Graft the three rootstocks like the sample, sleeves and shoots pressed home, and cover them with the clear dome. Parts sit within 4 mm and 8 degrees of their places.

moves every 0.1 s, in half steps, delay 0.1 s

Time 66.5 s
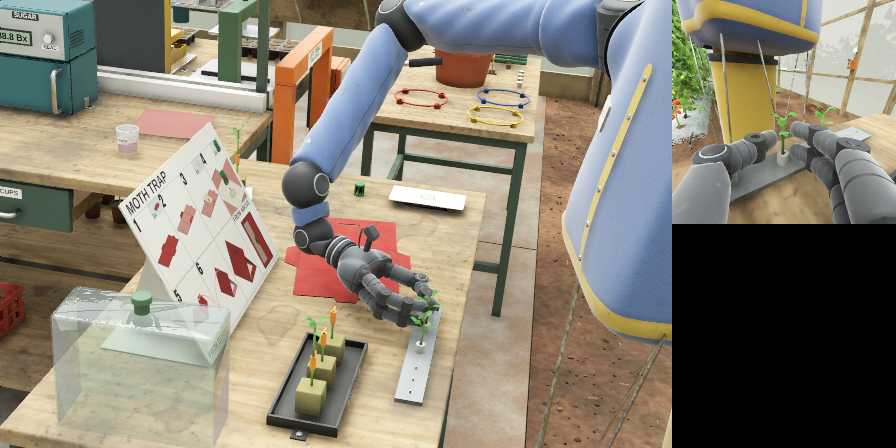C525 R554706615574517435434500425015t500480676i515517678m485518678e545610738

Rt500503499i500497499m500498499
hold
Rt500499500i500501500m500501500
Rt500501500i500499500m500499500
Rt500502501i500497501m500498501
Ri500497501m500497501
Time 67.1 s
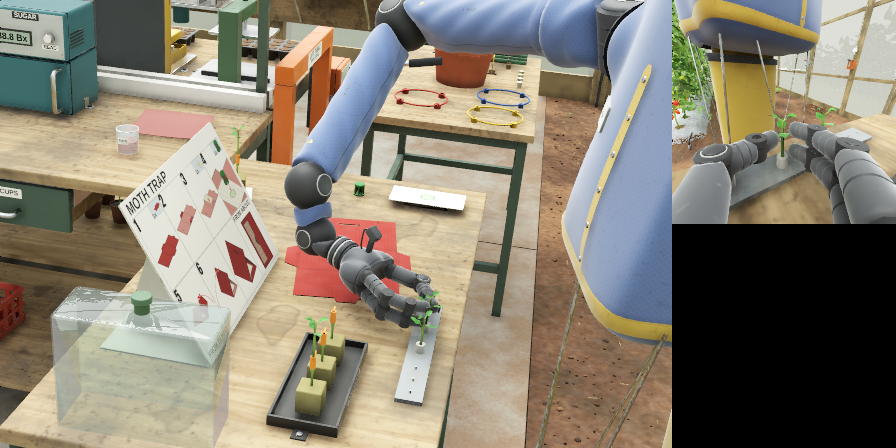C525 R554706615574517435434500425012t500482675i515515677m485517677e545610738

Rt500503501i500496501m500497501
Rt500504500i500495500m500496500
Rt500504500i500495500m500495500
Rt500505500i500495500m500495500
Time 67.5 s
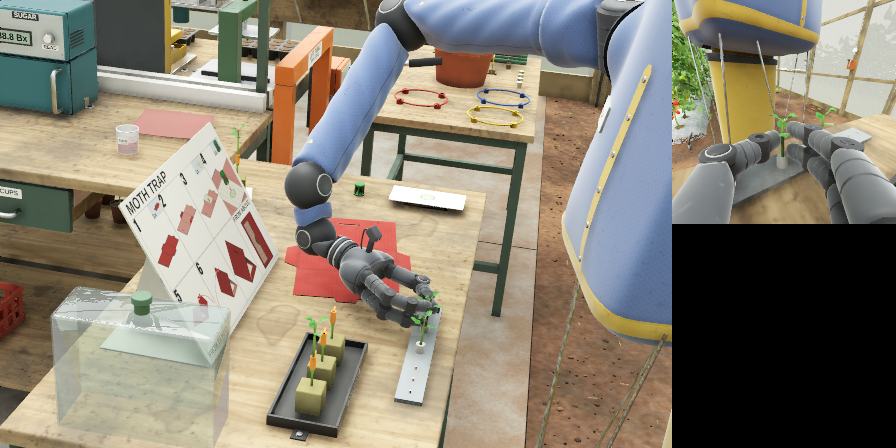C525 R554707615574517435434500425005t500485676i515511678m485514678e545610738

Rt500499500i500499500m500495500
Rt500501499i500498499m500499499
Rt500504498i500496498m500498498
R504496497
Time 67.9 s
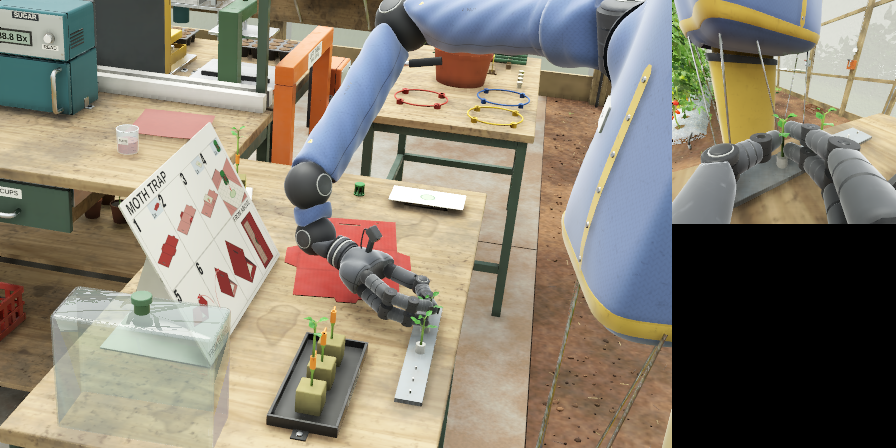C525 R554707615574517435434500425001t500486677i515509679m485510679e545610738

R501494498m500498499
R501486498
R501476498
R502470496
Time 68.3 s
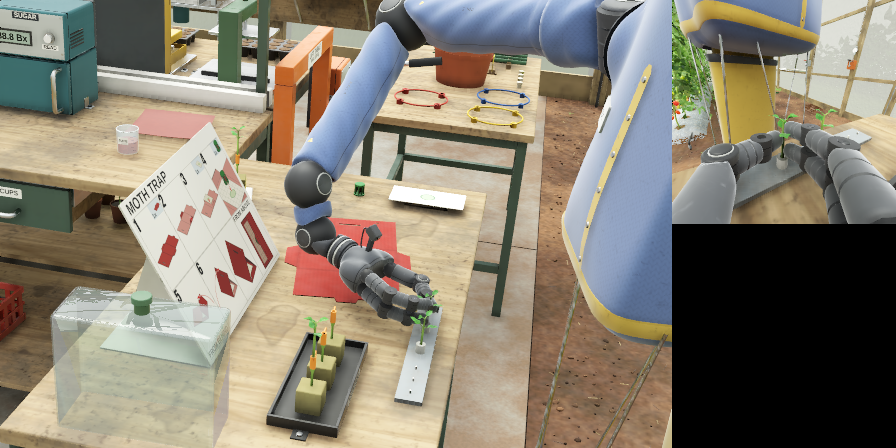C525 R554705615574517435434500425000t500487676i515509678m485510678e545610738

R502468496
R501474498
R501482498
hold
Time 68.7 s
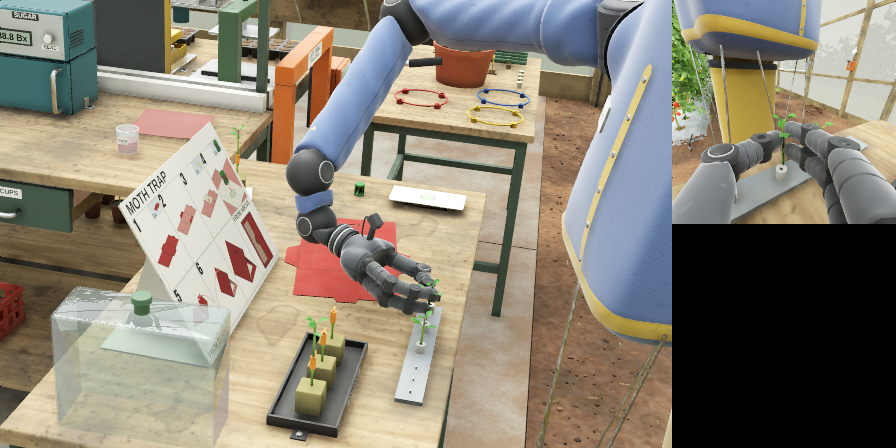C525 R554700615574517435434500425000t500487676i515509678m485511678e547607740

R504496497
hold
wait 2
R501490498
R499480497
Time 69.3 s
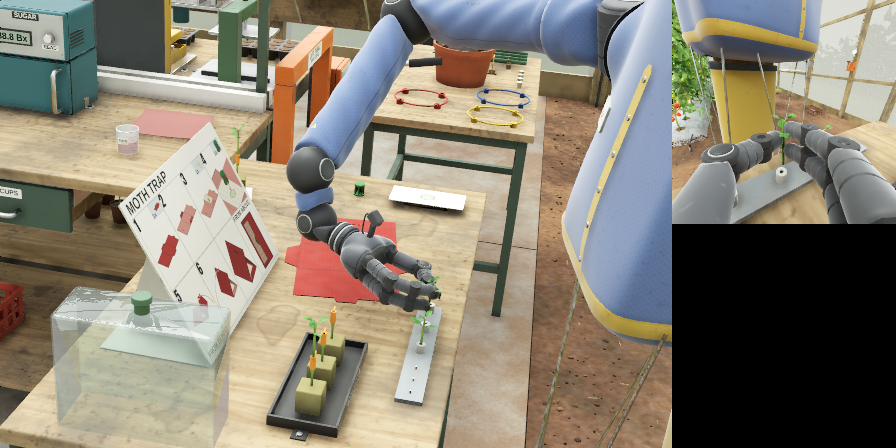C525 R554699615574517435434500425000t500487676i515509678m485511678e548607741

R494458490500504500500
R483436480500510500500e532482525
R465424462500520500500e544490533
R444424442500528500500
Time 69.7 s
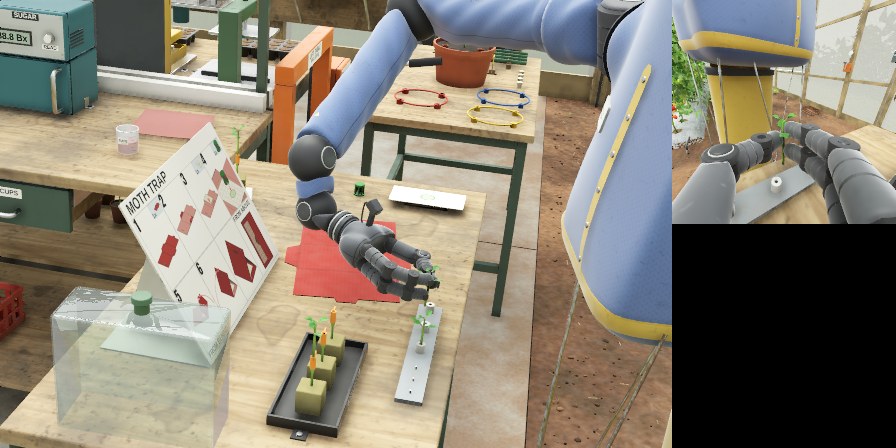C525 R551689612571517432431500428000t500487676i515509678m485511678e554604745

R429444428500536500500
R419466421500542500500
R418486418498544499500
R416494417498544499500e521548502
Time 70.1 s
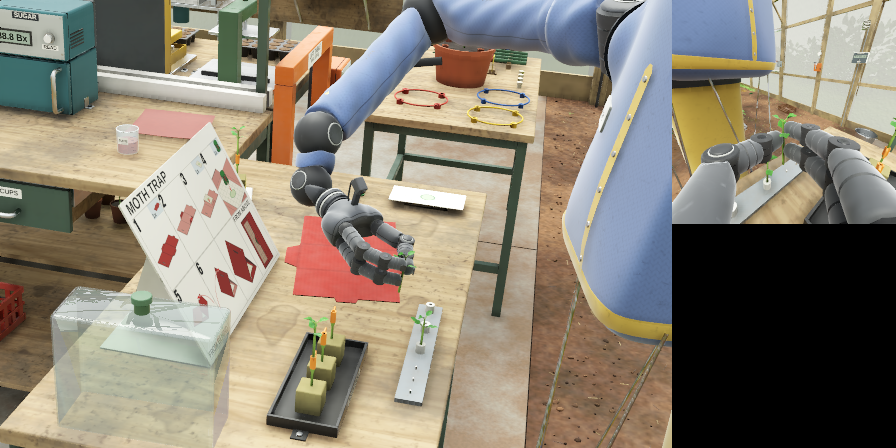C525 R538680599555518419417500444000t500488676i515509678m485511678e560609748

R419498416498546499500e513548496
R421498417498544499500e508546493
R431504429499540502500e503542490
R443506440499534502500
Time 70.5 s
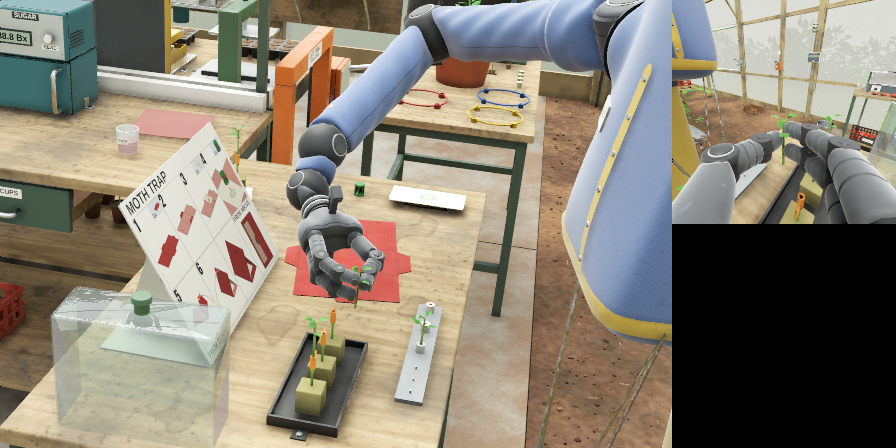C525 R520679582530517406405501470000t500488676i515509678m485511678e560618746

R464508461500524500500
R482504478500514500500
R494504490
hold
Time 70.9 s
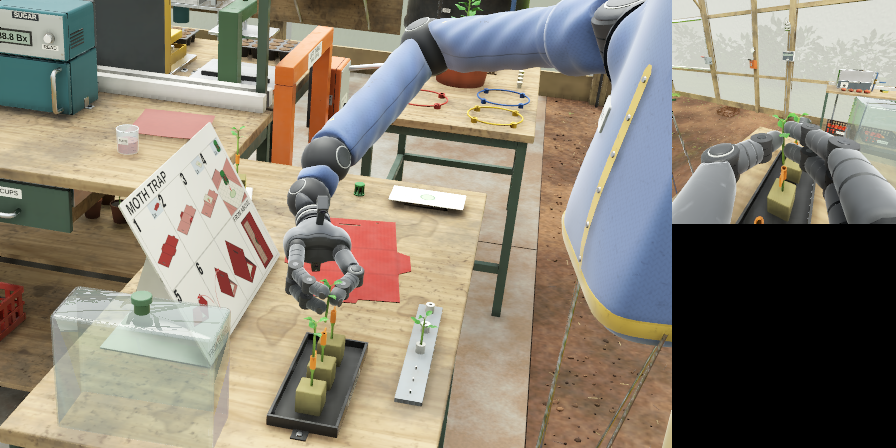C525 R511680574514517403401500485000t500488676i515509678m485511678e559624744

hold
hold
R502502496501502498500
R502506496500500496500
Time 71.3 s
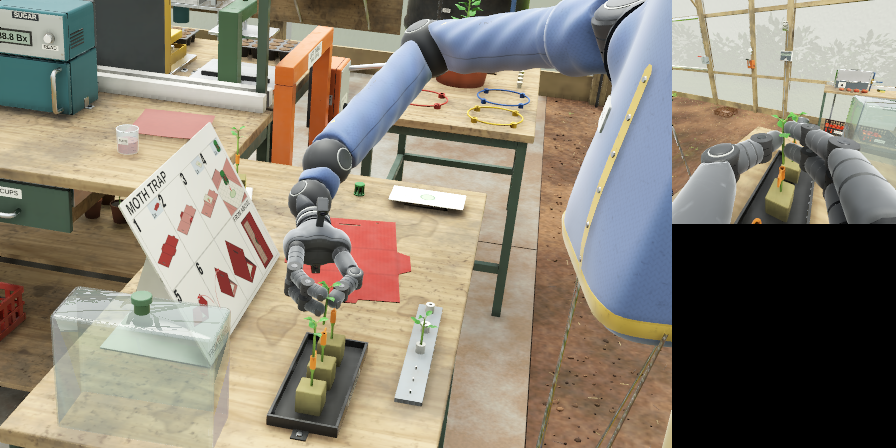C525 R511681573513517402401500487000t500487676i515509678m485511678e559624744

R501508498501500494500
R499510497502500492500
R500508496501500494500
R502506492
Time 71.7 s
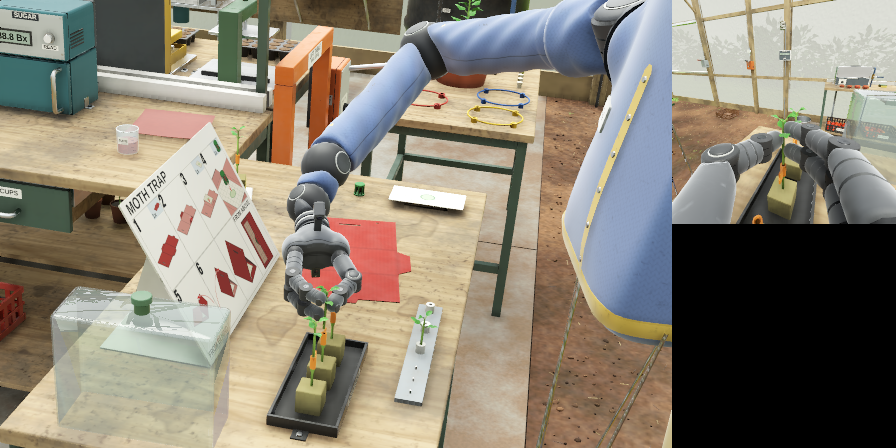C525 R510683573514517402401505487000t500487676i515509678m485511678e559625743

R503504490
R505504491
R503504495
hold
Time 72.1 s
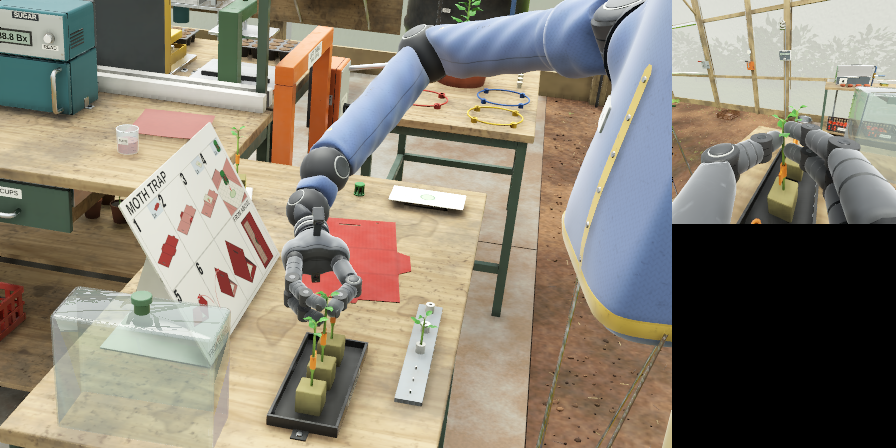C525 R511684572514517402401506487000t500487676i515509678m485511678e558627742

R501502498
R504502497
hold
hold
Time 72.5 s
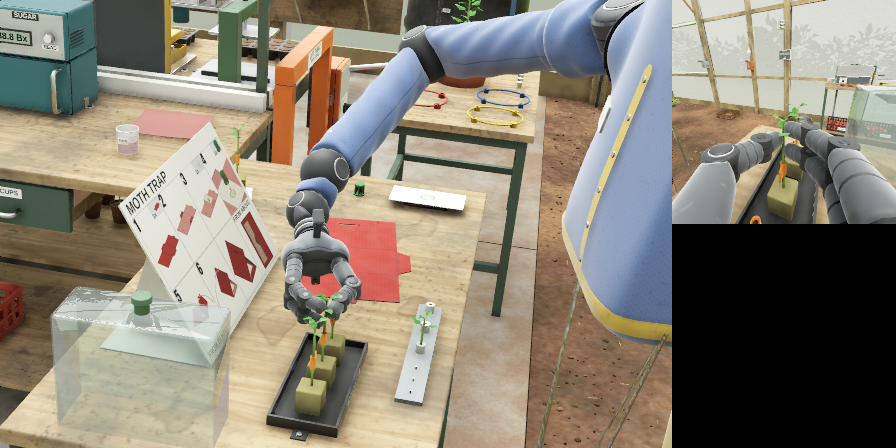C525 R511685572514517402401506487000t500487676i515509678m485511678e558627742

R501498498
hold
hold
R502500496
